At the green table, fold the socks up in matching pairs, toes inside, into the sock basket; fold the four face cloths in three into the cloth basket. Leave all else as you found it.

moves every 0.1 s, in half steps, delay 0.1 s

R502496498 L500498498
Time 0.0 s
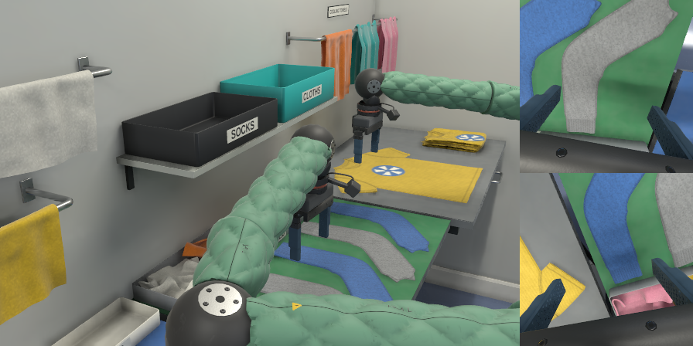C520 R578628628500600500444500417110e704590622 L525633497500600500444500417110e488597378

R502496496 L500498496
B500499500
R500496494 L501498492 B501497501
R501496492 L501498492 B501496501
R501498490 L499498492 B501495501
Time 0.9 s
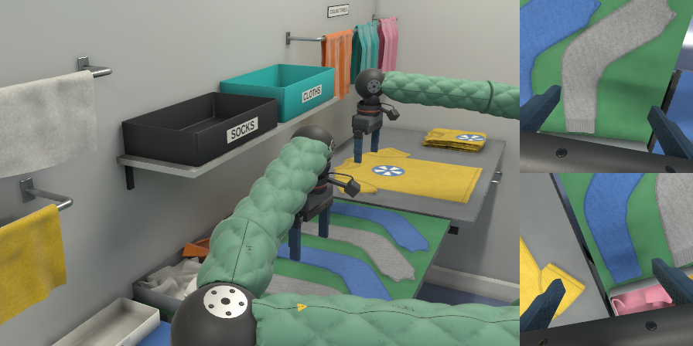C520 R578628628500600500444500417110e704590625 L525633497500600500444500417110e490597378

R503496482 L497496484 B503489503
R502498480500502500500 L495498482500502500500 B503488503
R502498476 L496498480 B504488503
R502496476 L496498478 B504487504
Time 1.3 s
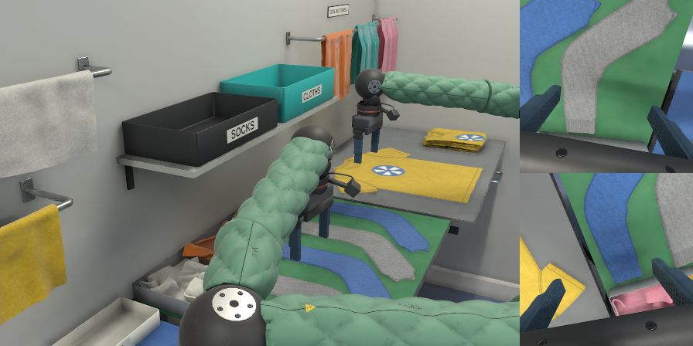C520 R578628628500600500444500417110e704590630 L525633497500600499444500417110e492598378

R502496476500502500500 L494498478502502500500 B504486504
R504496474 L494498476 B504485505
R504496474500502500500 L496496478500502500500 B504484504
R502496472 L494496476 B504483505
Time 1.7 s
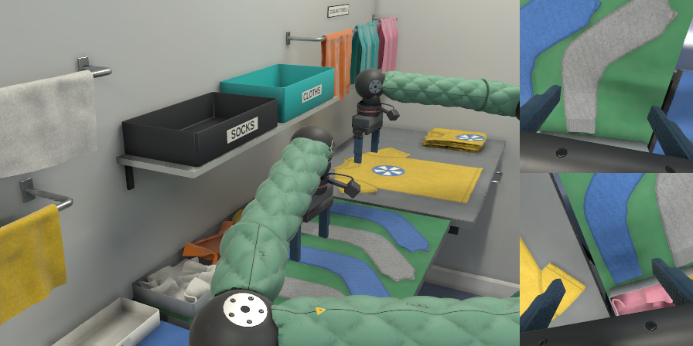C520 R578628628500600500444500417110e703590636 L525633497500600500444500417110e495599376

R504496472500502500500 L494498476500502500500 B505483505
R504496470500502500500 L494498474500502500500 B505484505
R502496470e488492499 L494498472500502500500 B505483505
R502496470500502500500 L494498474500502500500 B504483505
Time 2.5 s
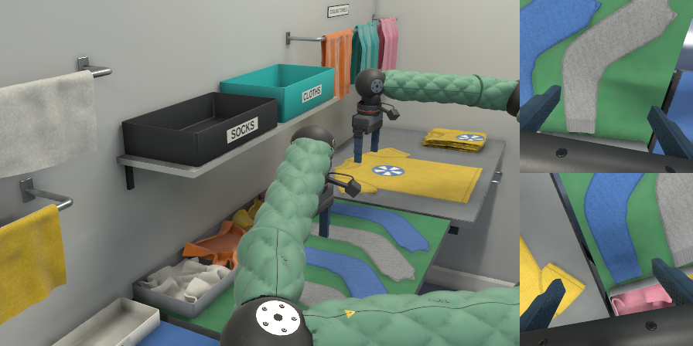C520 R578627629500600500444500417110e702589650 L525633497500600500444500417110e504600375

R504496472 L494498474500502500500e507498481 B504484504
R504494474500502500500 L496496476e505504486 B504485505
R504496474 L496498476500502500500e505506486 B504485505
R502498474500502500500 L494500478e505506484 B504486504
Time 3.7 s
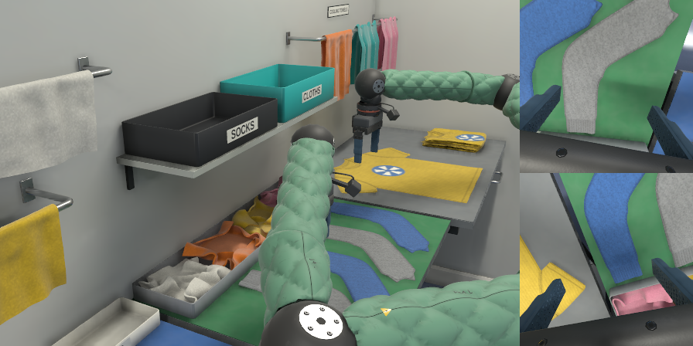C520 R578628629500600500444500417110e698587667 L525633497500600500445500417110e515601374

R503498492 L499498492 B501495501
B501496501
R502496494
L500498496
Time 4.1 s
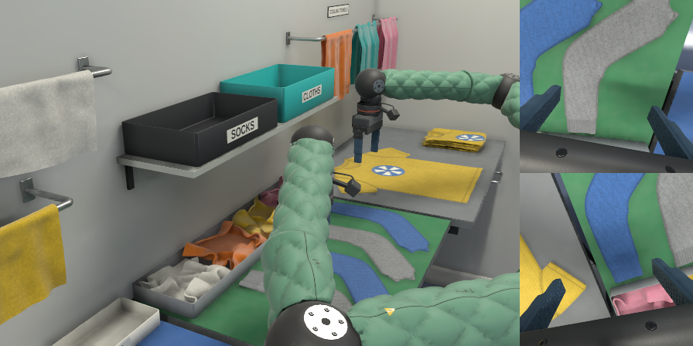C520 R578628629500600500444500417110e697587669 L525633498500600500444500417110e517602374

hold
R502496498
hold
L502496500
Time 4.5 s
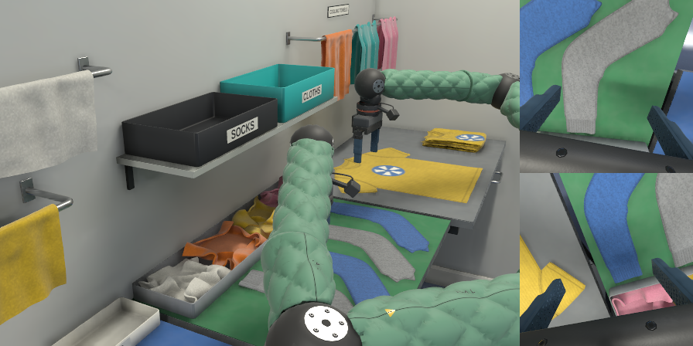C520 R578628629500600500444500417110e697587669 L525633498500600500444500417110e517602374

hold
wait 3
R502498498 L502498498
Re490496501 Le496500504
Re490492501 Le496496504
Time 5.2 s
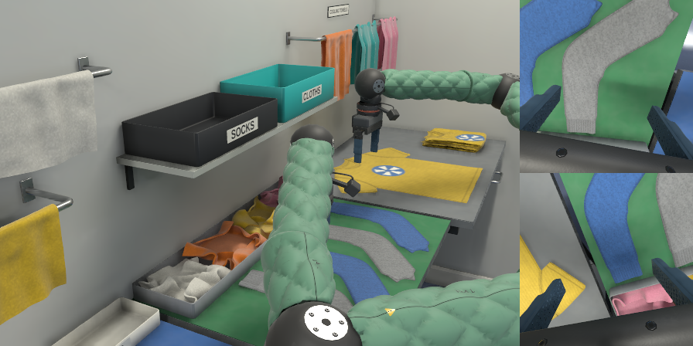C520 R578628629500600500444500417110e697587669 L525633498500600500444500417110e517602374

Re490488501 Le496492504
Re490488501 L502500498e496492504
Re490484503 Le496488502
Re490482503 Le496486502
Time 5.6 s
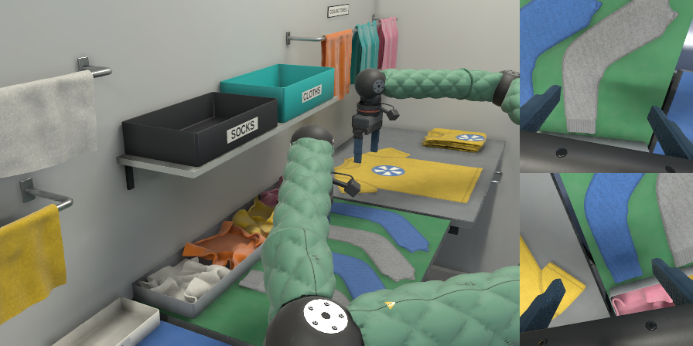C520 R578628629500600500444500417110e697585670 L525633498500600500444500417110e517600374

Re490478503 Le498484502
Re490478503 L502500498e498486502
R500498498e490476503 Le496482502
Re490474503 Le496480502
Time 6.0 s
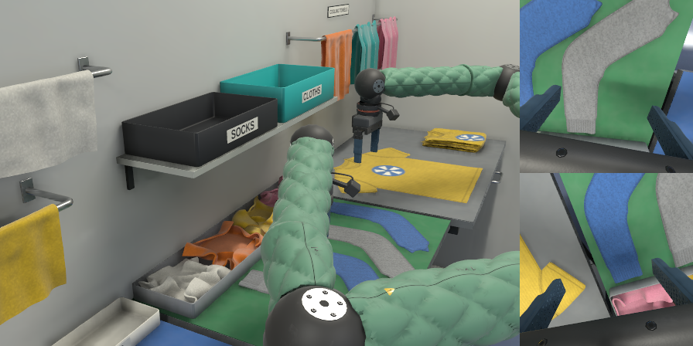C520 R578628629500600500444500417110e697580670 L525633498500600500444500417110e517596373

Re490472503 Le498478504
Re490472503 Le498476504
Re490472503 Le498478504
Re490472503 Le496480504
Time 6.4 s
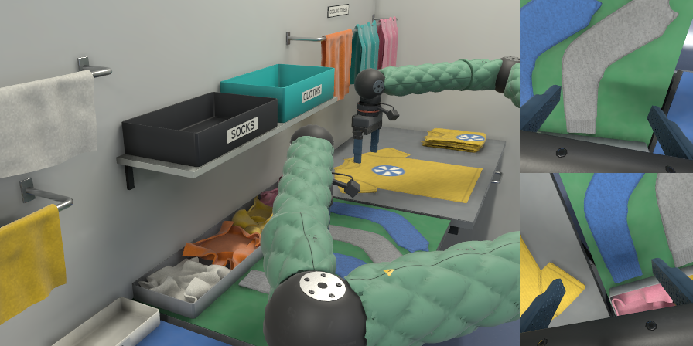C520 R578628629500600500444500417110e697574671 L525633498500600499444500417110e517590373

Re488472503 Le496478504
Re488470503 Le498476504
Re486468503 Le496474504
Re486468503 Le496474504
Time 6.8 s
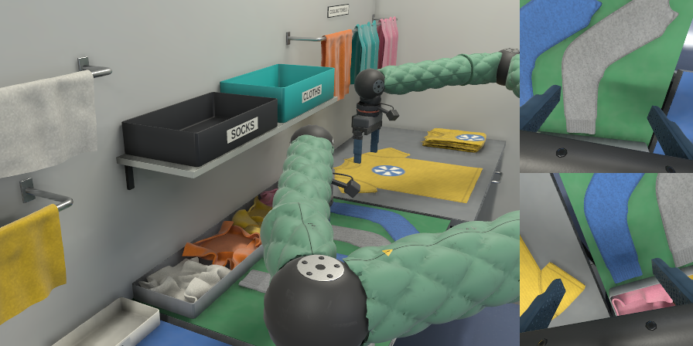C520 R578628629500600500444500417110e697568671 L525633498500600500444500417110e517585372

Re486470501 Le497476506
Re486476501 Le497480506
R502496498e486478501 Le497484506
Re486478501 L502496498e499484508
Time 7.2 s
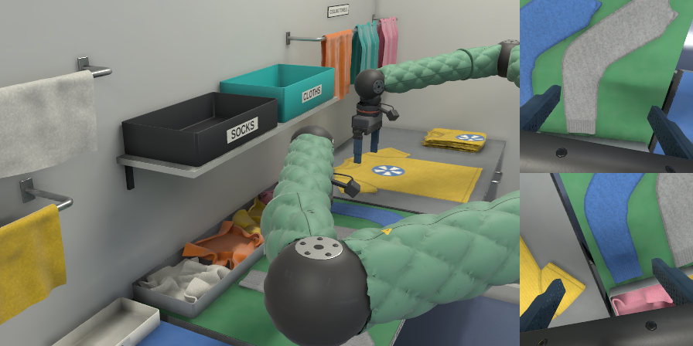C520 R578628629500600500444500417110e697562672 L525633498500600500444500417110e517579372

Re486476501 Le499480508
Re486478501 Le499484508
Re486482501 Le497488508
R502496498e486486501 Le497490508
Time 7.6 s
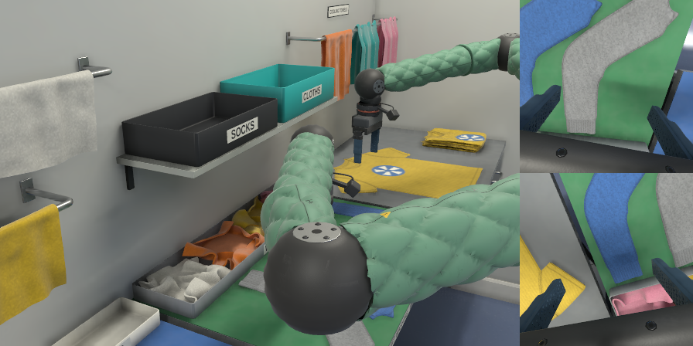C520 R578628629500600500444500417110e696557672 L525633498500600500444500417110e517575372

Re488490501
L500494500
R502496498 L502496498
Re488498499 Le499498508
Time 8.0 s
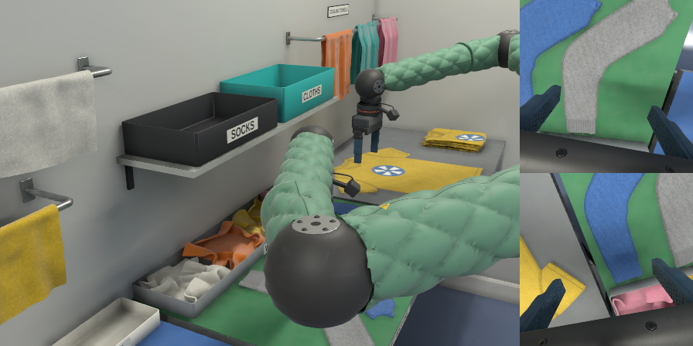C520 R578628629500600500444500417110e696554672 L525633498500600500444500417110e517573372

hold
hold
hold
hold
R492508501502498504460 L531506530500510500460
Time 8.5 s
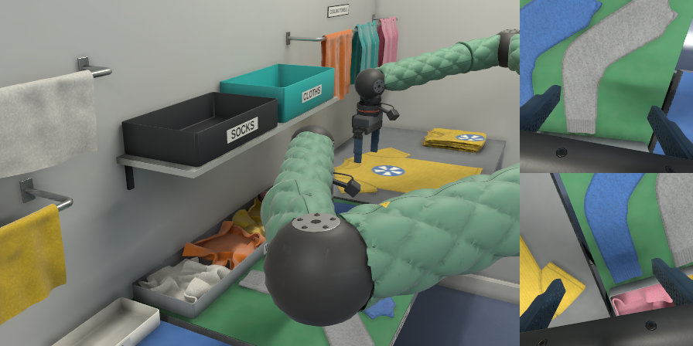C520 R578628629500600500444500417110e696554672 L525633498500600500444500417110e517572372

R482522501504498506460 L561516559500520500460
R478530504505496508460 L579524578500524500460
R478528504505496508460 L579524578500524500460e464522605
R478526502505496510480 L578522574502524500470e470520605
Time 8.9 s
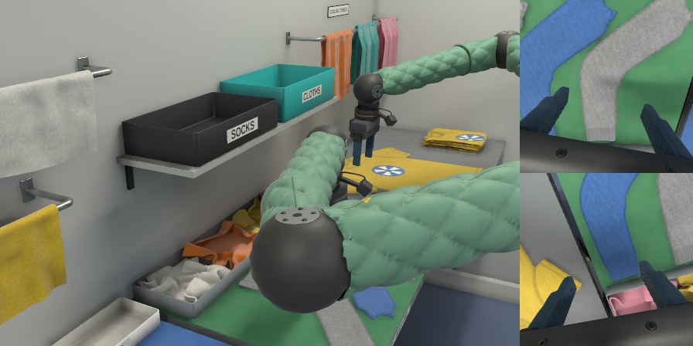C520 R575632629497600502445500416070e694555672 L535636508500600499435500424080e512575384

R480526500505496510500 L578518572502524500500e472518605
R480526500505496508500 L578522570502524500500
R478524502505496508500 L576522572500524500500
R476524502507496509500 L574520572500524500500
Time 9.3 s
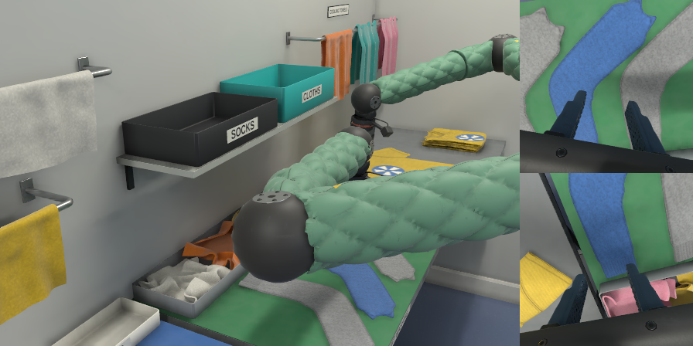C520 R571638630491599505448500415050e691558672 L551642523500600500423500436050e506579406

R478528502507498507500 L574522572500524500500
R478526500505498508500e472508498 L576522574502524500500e497520615
R478524500505496510500 L576520574502524500500
R480524500505496510500 L576520572502522500500
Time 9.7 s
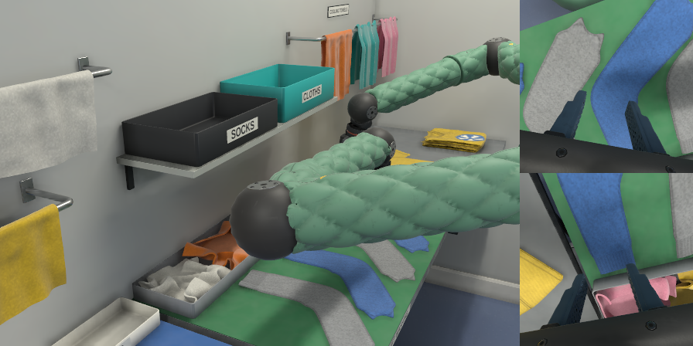C520 R565645631486599508450500414050e688560672 L566647539500600499413500451050e505584430

R480526500505496508500 L574522570502522500500
R478524502505496508500 L572522566502522500500
R480526502505496508500 L567522561500520500500
R488526499 L556522550500518500500e521520581
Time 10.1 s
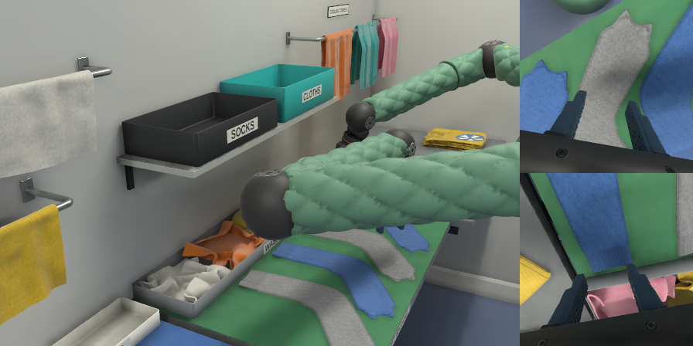C520 R561651632479597511452500412050e685562672 L582652555500600500406500466050e508589454

R492524499 L547524538502514500500e519518563
R494524498 L536524527502510500500e518518549
R496524498 L534524523502508500500
R496524500 L532526523500508500500
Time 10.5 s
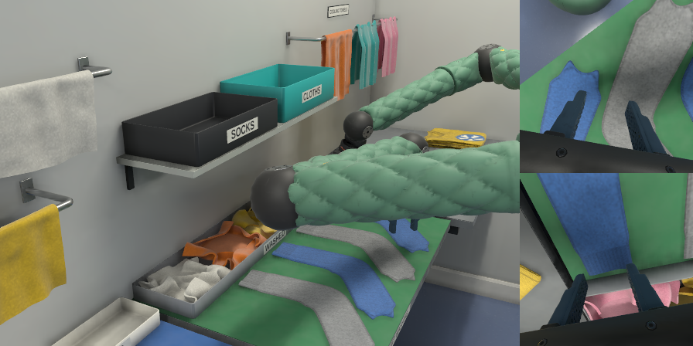C520 R558657632478597512453500412050e682565672 L592657564500600500403500476050e512592468

R498524500e482512497 L532526523500508500500
R498526500e482512497 L534526523500508500500
R498524500e482510497 L532524521502508500500
R498514498 L521514512
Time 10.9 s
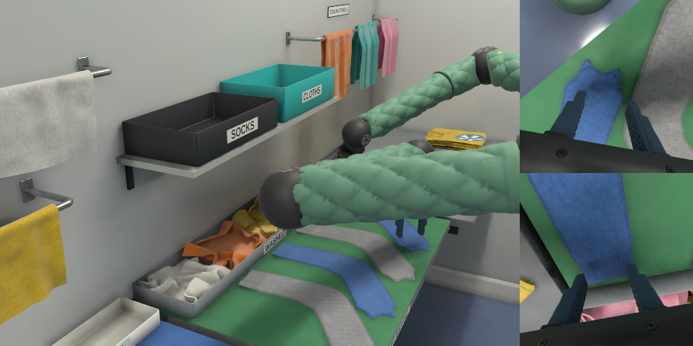C520 R558663633477597512453500412050e680567671 L599663569500600499402500481050e515596477

hold
hold
hold
hold
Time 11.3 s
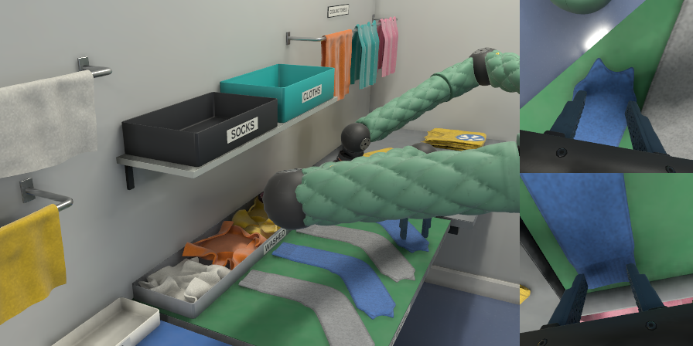C520 R557665633477597512453500412050e679567671 L601666571500600500401500484050e517597479

hold
R502494498 L502496498
L502494496
R502494496
hold
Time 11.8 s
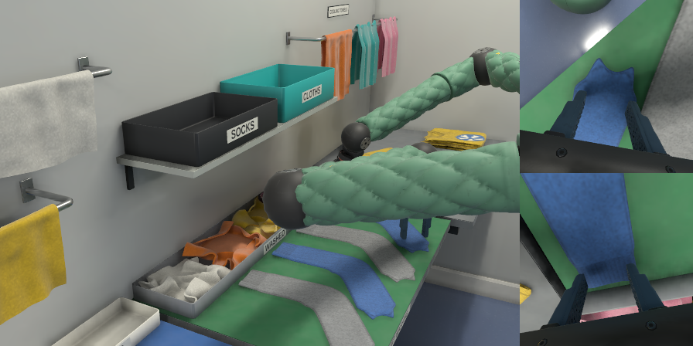C520 R557665633477597512453500412050e679567671 L602665571500600500401500483050e517597479

hold
hold
R502504498 L500506498
R502510498 L500512498
R502516498 L502516498
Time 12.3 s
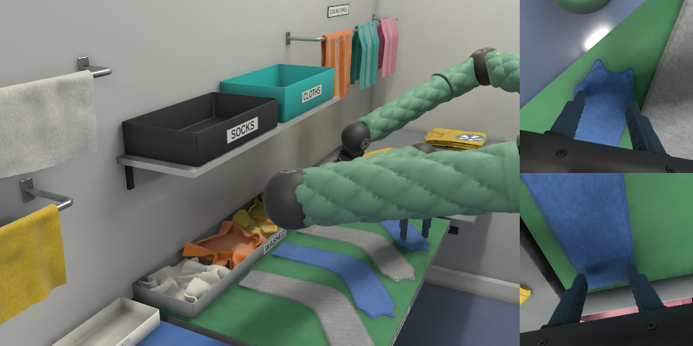C520 R557665633477597512453500412050e679567671 L601666571500600500401500483050e517597479

R500514498 L502516498
R500514498 L502516498
R502514498 L500514498
L502508498
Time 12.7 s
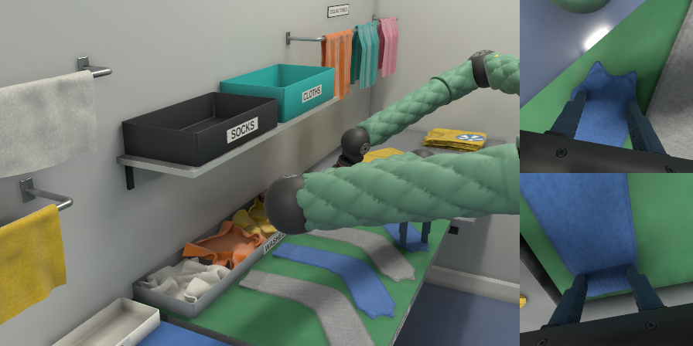C520 R557669633477597512453500412050e678569671 L601670571500600500401500483050e517600479

R502500498
hold
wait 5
R502498498502500500500
hold
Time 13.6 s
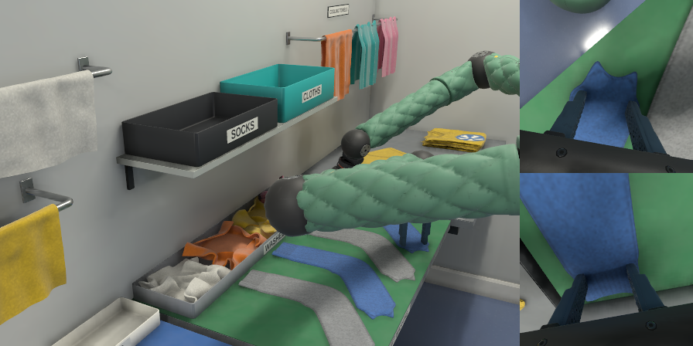C520 R557670633477597512453500412050e678570671 L601671571500600500401500483050e517601479

hold
hold
hold
R502498498500500500500
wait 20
R500498498500500500497 L502500498500500500497
R500498498500500500508
hold
